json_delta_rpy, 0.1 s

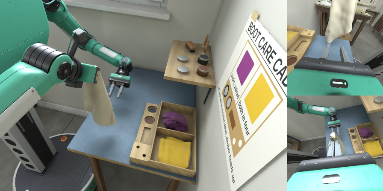R 416 -27 392, 1 76 -65, 100 0 1, 2. L 414 156 146, 1 -95 -31, -100 -1 0, 34. Base. Camera 671 -447 731, -13 74 -66, 97 23 7

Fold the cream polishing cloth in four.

{"right": {"position": {"x": 2.6, "y": 0.0, "z": 0.1}, "rotation": {"roll": -0.1, "pitch": 0.1, "yaw": -1.6}, "grip": 0.00}, "left": {"position": {"x": 0.9, "y": 0.2, "z": 0.3}, "rotation": {"roll": -0.2, "pitch": 0.0, "yaw": 0.5}, "grip": 0.27}}
